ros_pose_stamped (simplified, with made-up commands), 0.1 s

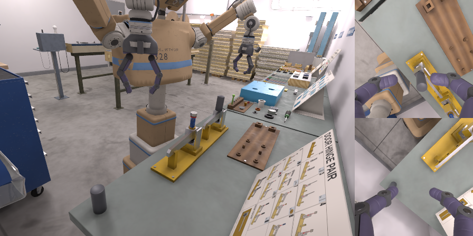R 376 -366 1147, 0 0 -100, 58 81 0, 50, tips 0 -33 146, 0 33 147. L 352 277 1132, -1 -1 -100, 93 -37 0, 46, tips 0 32 130, 0 -31 131. Base. Camera 829 -671 1311, -63 65 -42, 69 72 8
right_pose: {position: {x: 0.3758, y: -0.3655, z: 1.1473}, orientation: {x: 0.306, y: 0.952, z: -0.001, w: 0.000}}
right_gripper: {position: 0.0497}
right_thumb: {thumb_x: 0.0000, thumb_y: -0.0335, thumb_z: 0.1464}
right_index: {index_x: 0.0000, index_y: 0.0328, index_z: 0.1465}
left_pose: {position: {x: 0.3518, y: 0.2771, z: 1.1316}, orientation: {x: 0.829, y: 0.560, z: -0.005, w: 0.001}}
left_gripper: {position: 0.0462}
left_thumb: {thumb_x: 0.0000, thumb_y: 0.0316, thumb_z: 0.1298}
left_index: {index_x: 0.0000, index_y: -0.0311, index_z: 0.1306}
base: {forward: 0.0000, left: 0.0000, turn_left: 0.000}

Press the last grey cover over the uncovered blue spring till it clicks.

right_pose: {position: {x: 0.3758, y: -0.3656, z: 1.1471}, orientation: {x: 0.306, y: 0.952, z: 0.000, w: 0.000}}
right_thumb: {thumb_x: 0.0000, thumb_y: -0.0341, thumb_z: 0.1456}
right_index: {index_x: 0.0000, index_y: 0.0326, index_z: 0.1467}
left_pose: {position: {x: 0.3546, y: 0.2891, z: 1.1395}, orientation: {x: 0.825, y: 0.565, z: -0.004, w: -0.002}}
left_gripper: {position: 0.0468}
left_index: {index_x: 0.0000, index_y: -0.0319, index_z: 0.1307}
